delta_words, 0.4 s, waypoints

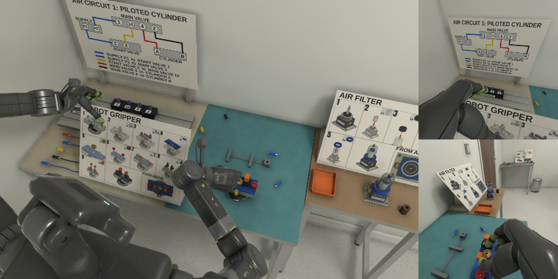R 76 1006 687, 19 74 64, 96 1 -29, 12, tips 15 27 125, 15 66 126, 6 43 74, -10 41 66, -21 39 59. L -357 835 823, 57 81 13, 23 0 -97, 96, tips 15 12 123, 21 -106 124, 4 -106 125, -13 -107 122, -28 -104 102. Base. Camera 1159, 0 77 64, 100 0 0

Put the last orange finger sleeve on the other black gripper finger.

R right 3 up 10 near 2 ccw 2 open 1t500500500i500499500m500500500r500500500l500500500 L right 0 tipaway 0 B500500500
